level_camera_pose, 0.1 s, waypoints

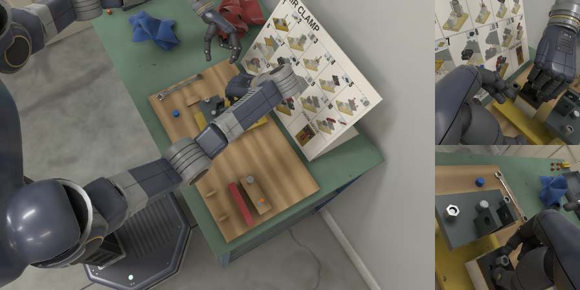R 46 943 509, 3 100 6, -87 0 50, 8, tips 15 30 124, 16 64 126, 6 43 72, -10 40 64, -21 38 57. L -8 890 635, -10 64 -76, -99 0 13, 53, tips 15 -13 125, 24 -81 126, 7 -81 126, -10 -40 66, -21 -39 59. Base. Camera 1049, -2 93 37, 100 2 0
R511736377503600506413500550008t500500500i500500500m500500500r500500500l500500500 L498722409490564424401500513053t500500500i500500500m500500500r500500500l500500500 B500500500

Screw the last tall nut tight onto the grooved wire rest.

R511736377503600506414500551000t500505500i500493500r500500502l500500503 L498723408490564424401500513053t499500500l500500499
